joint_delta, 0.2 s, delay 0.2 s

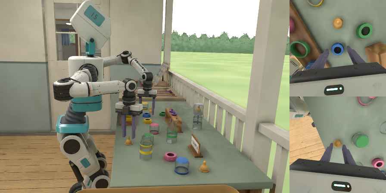R joints 103 115 -103 127 -95 92 -44, 236 -488 48, 0 0 -100, 82 -57 0, 39. L joints 107 -3 -119 79 114 -65 137, 450 -48 29, 0 0 -100, 91 -42 0, 78. Torso joints 328. Base. Camera 24 -1574 493, 25 94 -21, 97 -25 2

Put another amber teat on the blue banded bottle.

R491499445494466446500500 L486498491501487514505500 B500500500
